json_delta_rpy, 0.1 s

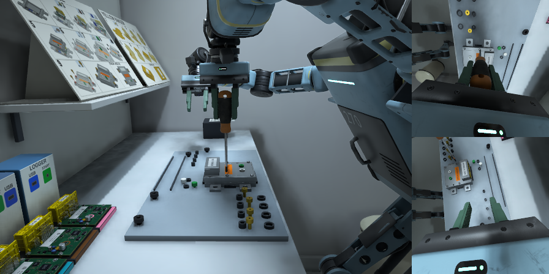R 555 -199 183, 0 66 -75, 100 1 1, 42. L 459 64 199, 1 0 -100, 99 -16 1, 33. Base. Camera 451 759 308, 8 -97 -23, -100 -7 -4

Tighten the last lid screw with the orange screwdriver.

{"left": {"position": {"x": -0.9, "y": -1.3, "z": -3.1}, "grip": 0.00}}
